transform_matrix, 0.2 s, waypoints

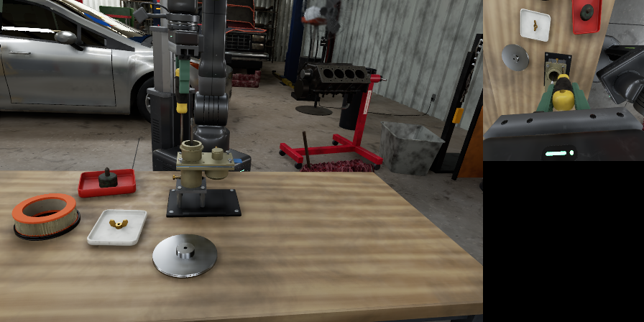R 280 -331 293, 0 -1 -100, -86 52 0, 32. Base. Camera 863 -846 439, -56 73 -39, 77 63 7
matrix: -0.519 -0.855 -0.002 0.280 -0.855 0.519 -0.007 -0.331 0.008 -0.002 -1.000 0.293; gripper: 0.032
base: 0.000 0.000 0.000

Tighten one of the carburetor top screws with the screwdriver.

matrix: -0.839 -0.544 -0.003 0.282 -0.544 0.839 0.005 -0.330 0.000 0.006 -1.000 0.290; gripper: 0.022
